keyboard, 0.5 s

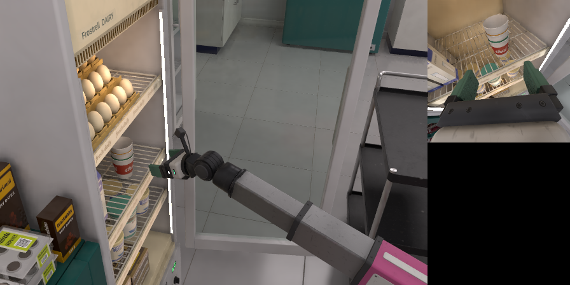R -143 800 1074, -79 34 52, 55 0 83, 88. Camera 1821, 1 56 83, 100 -2 0

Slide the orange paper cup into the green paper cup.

esc
